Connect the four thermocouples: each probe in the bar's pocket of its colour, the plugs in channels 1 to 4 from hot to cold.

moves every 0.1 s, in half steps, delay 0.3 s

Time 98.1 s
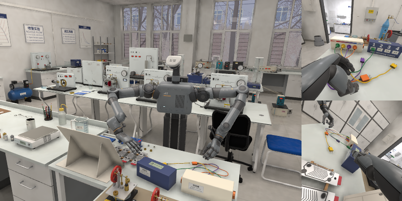C515 R467671558514598489576482437028t558603574i533642597m506653601r478644597e424598658 L595680570436577501502501600035t516479623i526427624m506428625r487459567e673584637

hold
hold
hold
hold
R500500502 L498500502
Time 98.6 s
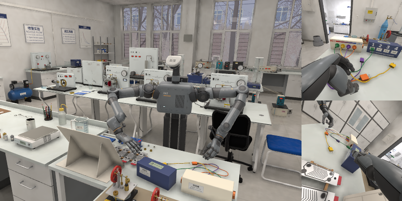C515 R467671558514598489576482437028t558603574i533642597m506653601r478644597e424598658 L594680570436577501502500600035t516479623i526427624m506428625r487459567e673584638

hold
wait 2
L489500496500500490500t500502500i500498500m500497500
L479500494500500480500
L469500492497500471500
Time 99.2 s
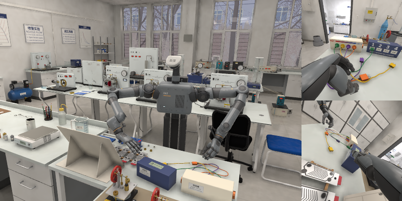C515 R467671558514598489576482437028t558603574i533642597m506653601r478644597e424598658 L594680570436577501502500600035t516479623i526427624m506428625r487459567e673584638

L462504495498502465500
L460504495500502464500e497546473
L460504495500502464500
L460506495499502463500
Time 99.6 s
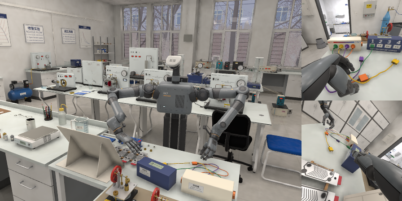C515 R467671558514598489576482437028t558603574i533642597m506653601r478644597e424598658 L588681569453588500502501600039t516481623i526425624m506425625r487459567e671586631

R500500500 L459506493499502463500
L461516493500502465500
L467528494499502469500e459566448
L480536496498502479500e468546464
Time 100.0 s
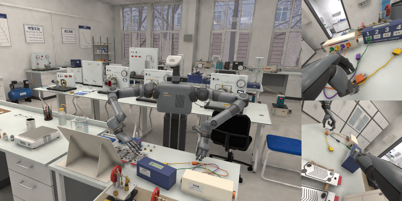C515 R467671558514598489576482437028t558603574i533642597m506653601r478644597e424598658 L581683568476597501504500600040t516481623i526425624m506425625r487459567e670596625

L492538499499500492500
L500526502
L502510502
hold
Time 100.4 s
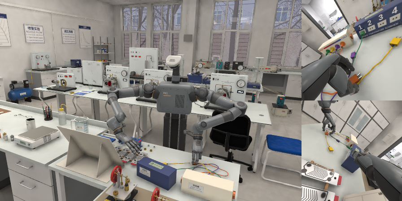C515 R467671558514598489576482437028t558603574i533642597m506653601r478644597e424598658 L576690567495600501505499600040t516481623i526425624m506425625r487459567e662612615

hold
L501498516500504500500
L502500535500506500500
L502500545500506500500
L502500545500506500500
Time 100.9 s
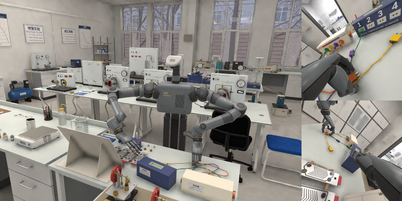C515 R467670558514598489576482437028t558603574i533642597m506653601r478644597e424598658 L576691567494600501505499600040t516481623i526425624m506425625r487459567e662612615

L500500545500508500500m500501500
L500500545500508500500
L501500539500506500500
L500498533500506498500
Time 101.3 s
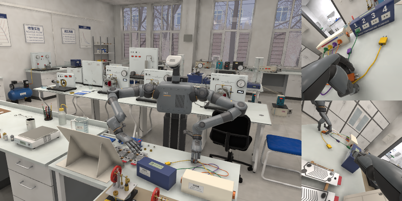C515 R467670558514598489576482437028t558603574i533642597m506653601r478644597e424598658 L576691575494600501510499600040t516481623i526425624m506424625r487459567e664611618

L501484518
L499468504500500500500
L491456496500496500500
L482448497500494500500
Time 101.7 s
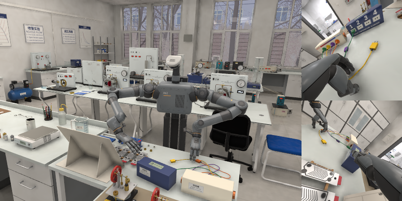C515 R467670558514598489576482437028t558603574i533642597m506653601r478644597e424598658 L576691584495600501515500599040t516481623i526425624m506425625r487459567e666609620

L478452500500492500500
L479464502500492500500
L488480500500494500500
L494494499
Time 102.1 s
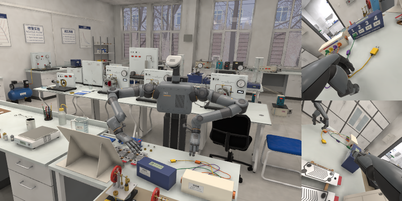C515 R467671558514598489576482437028t558603574i533642597m506653601r478644597e424598658 L574681584495600501512500599040t516481623i526425624m506425625r487459567e665606618

hold
L500500500
hold
hold
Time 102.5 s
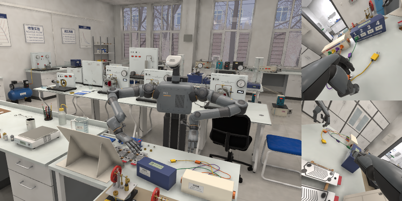C515 R467671558514598489576482437028t558603574i533642597m506653601r478644597e424598658 L571677584495600501508500600040t516481623i526425624m506425625r487459567e664607616

L484502497501494504500i500499500
L467504492500488510500t501491499i500503500m500504499r500500499
L451508487499482514500t500498500i500501500m500502500r500501500
L442510483499478518500t501494499i500503500m500503499r500500499
L438510483497476518500t500503501m500500501r500500501
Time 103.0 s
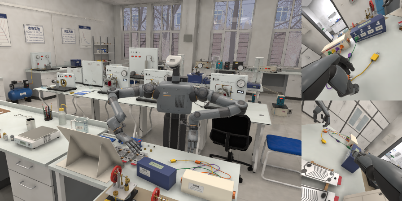C515 R467670558514598489576482437028t558603574i533642597m506653601r478644597e424598658 L569677584492600501505500600040t516481623i526425624m506425625r487459567e661611614

L440508485497476518500
L449506489497480516500
L461506493498486512500t500501500
L478504496499492506500
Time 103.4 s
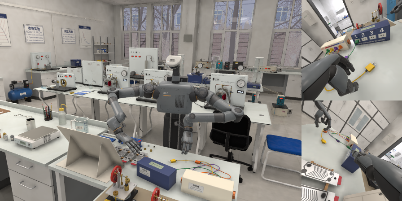C515 R467671558514598489576482437028t558603574i533642597m506653601r478644597e424598658 L557679580481598498491500600032t517476623i526427624m506428624r487460566e654622611

L492500499
hold
hold
L492504490503500492500
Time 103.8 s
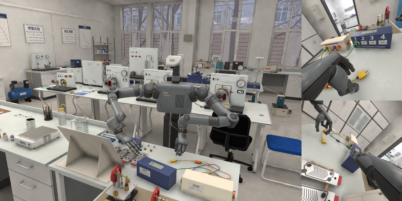C515 R467671558514598489576482437028t558603574i533642597m506653601r478644597e424598658 L548680578473596494479500598035t517479624i526428624m506427625r487460567e646630608

L481508480505498485500e457502466
L472512473506498477500e437492446
L471518468507498473500e429486443
L478532478506498479500e441482453
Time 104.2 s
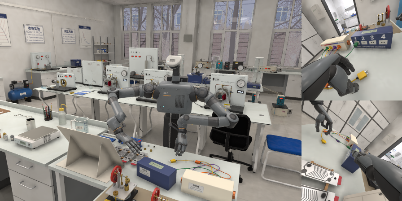C515 R467670558514598489576482437028t558603574i533642597m506653601r478644597e424598658 L548680578475597495479500598035t517479624i526428624m506427625r487460567e645631607

L488546488504500489500e461478467
L497542495501500496500e478480478
L500530498e488482486
L500516500e495490493
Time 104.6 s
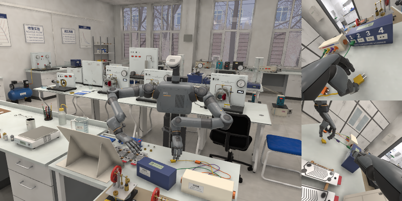C515 R467671558514598489576482437028t558603574i533642597m506653601r478644597e424598658 L542687572494600500477499597035t517479624i526428624m506427625r487460567e629627594

Lm500499500
hold
hold
R507500497 L501504504502502498500t500497500i500501501m500501501e494496497
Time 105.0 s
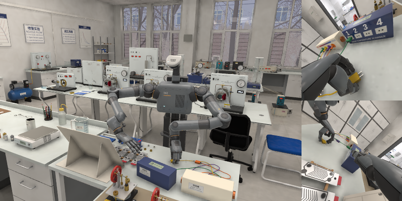C515 R467670558514598489576482437028t558603574i533642597m506653601r478644597e424598658 L542692571494600499477500597034t517479624i526428624m506428624r487460567e627624592

R513502494500502500500 L501502504503502494500t500495500i500503501m500503501e490488490
R518504489500504500500 Lt500495500i500504500m500504501
R523502488500504502500 Lt500495500i499506500m500504500
R531502487500504502500 Lt500496500i499506500m500505500
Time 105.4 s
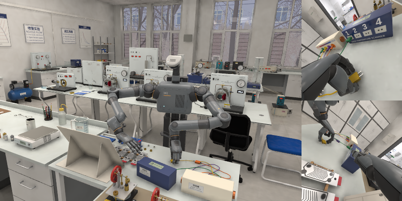C515 R468671558514598489576482437028t558603574i533642597m506653601r478644597e424598658 L542692571496600499478500598033t517478624i526428625m506428624r487460567e627624592

R533502486500504500500 Lt500496500i499505500m500505500
R531504485500506500500 Lt500501500i499507500m500505500
R529504485498506500500 L502498502500500500500t501492498i500506499m500503499r500500499
R524504488498504500500 L509478508t503475491i499513496m500510496r500500497e509478494
